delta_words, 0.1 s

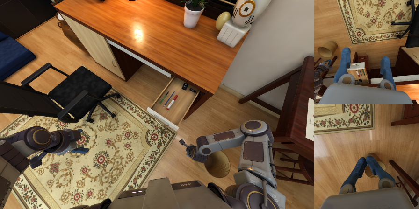R 211 769 -25, -1 99 13, 44 -11 89, 0. L -307 451 16, 4 100 5, -50 -2 86, 72. Base. Camera 974, 0 93 36, 100 0 0

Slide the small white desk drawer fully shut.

R left 60 up 27 away 30 tipaway 2 cw 3 tipleft 3 L right 0 tipaway 0 B500500500
